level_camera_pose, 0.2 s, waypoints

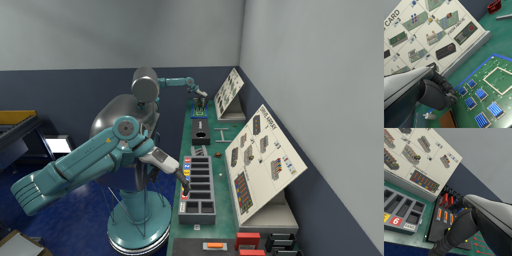R -84 460 426, 0 100 0, 92 0 -39, 96, tips 15 -12 123, 21 106 124, 4 106 125. L 74 658 1467, 2 100 -1, -100 2 3, 3, tips 14 -38 124, 24 -55 125, 6 -57 125. Base. Camera 701, -1 52 86, 100 3 0
R479615356500600500592500461096t500500500i500500500m500500500 L519665617502600499400502503003t500500500i500500500m500500500 B500500500

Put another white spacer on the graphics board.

L519664617502600500400502503001t501500500i500501500m500502499
